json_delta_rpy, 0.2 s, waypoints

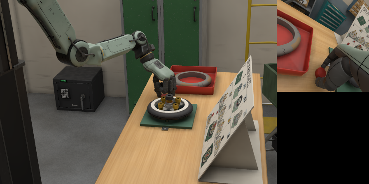R 347 497 20, 0 0 -100, 99 -17 0, 18, tips 20 31 149, 20 84 151, 8 52 89, -13 48 80. Camera 1049 -1080 804, -42 81 -41, 89 45 -5

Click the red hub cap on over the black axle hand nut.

{"arm": {"position": {"x": -0.4, "y": 0.2, "z": -1.2}, "rotation": {"roll": 0.0, "pitch": 0.2, "yaw": 0.0}, "grip": 0.01, "thumb": {"thumb_x": 0.0, "thumb_y": 10.0, "thumb_z": -3.0}, "index": {"index_x": 1.0, "index_y": -12.0, "index_z": -3.0}, "middle": {"middle_x": 0.0, "middle_y": 0.0, "middle_z": -3.0}, "ring": {"ring_x": 0.0, "ring_y": 0.0, "ring_z": -4.0}}}
